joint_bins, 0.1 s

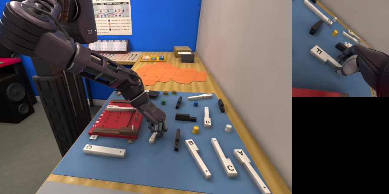R joints 65 69 -105 104 21 -46 91, 456 -337 20, 0 -1 -100, 95 -30 0, 14, tips 13 26 105, 20 52 106, 5 53 105, -8 34 56, -18 33 50. Torso joints 712. Base. Camera 487 -765 374, -13 88 -46, 99 14 -2

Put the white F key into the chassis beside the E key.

128 128 128 128 128 128 128 14 128 129 128 128 125 128 128 126 128 128 128 128 128 128 128 128 128 128 128
